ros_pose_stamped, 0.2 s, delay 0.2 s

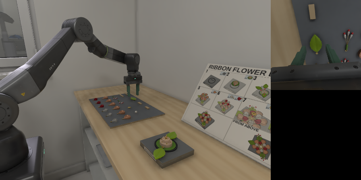R 692 272 48, 0 0 -100, -100 2 0, 51. Base. Camera 247 -601 346, 45 85 -27, 88 -47 -1
pose: {position: {x: 0.6918, y: 0.2717, z: 0.0481}, orientation: {x: -0.700, y: 0.714, z: 0.001, w: 0.001}}
gripper: {position: 0.0514}
base: {forward: 0.0000, left: 0.0000, turn_left: 0.000}

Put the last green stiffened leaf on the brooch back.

pose: {position: {x: 0.6914, y: 0.2712, z: 0.0281}, orientation: {x: -0.700, y: 0.714, z: 0.001, w: 0.000}}
base: {forward: -0.0001, left: -0.0002, turn_left: 0.000}
